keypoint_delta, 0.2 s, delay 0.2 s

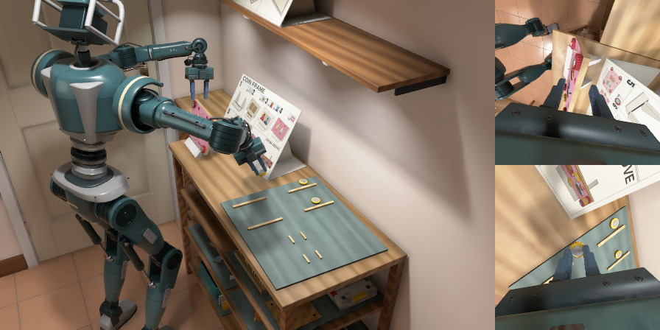R 34 986 1448, 42 90 9, 89 -43 15, 21. L -215 868 1829, -5 96 -27, 88 17 44, 46. Base. Camera 1879, -1 55 83, 100 1 0

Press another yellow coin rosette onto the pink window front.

R415504581559473503518484494 L500500500500500500500500500 B500500500
